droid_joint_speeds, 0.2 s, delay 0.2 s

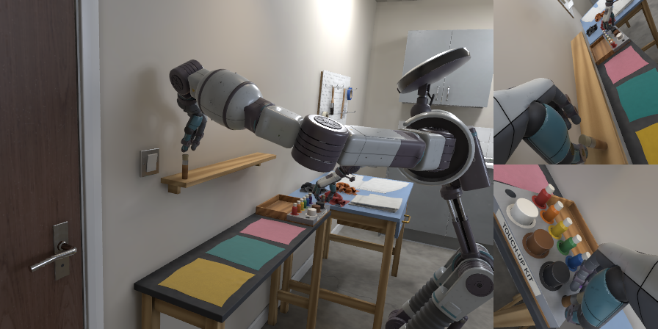R joints 93 90 -99 122 38 -37 29, 559 -486 872, 12 -29 -95, 91 40 -1, 26, tips 21 34 153, 30 81 154, 6 80 154. L joints 117 63 -75 72 115 -82 -69, 783 494 1247, 24 6 -97, -25 97 0, 38, tips 21 -28 154, 30 -87 155, 6 -87 155. Torso joints 486. Base. Camera 51 1520 1437, 44 -88 -19, -89 -46 6

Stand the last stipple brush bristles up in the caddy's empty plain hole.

[0.02, 0.02, 0.03, 0.02, 0.06, -0.03, -0.05, 0.76, 0.000, 0.000, 0.000, 0.000, 0.000, 0.000, 0.000, 0.000, 0.000, 0.00, 0.00, 0.00, 0.00, 0.00, 0.00, 0.00, 0.68, 0.000, 0.000, 0.000, 0.000, 0.000, 0.000, 0.000, 0.000, 0.000, 0.000, 0.000, 0.000, 0.00]
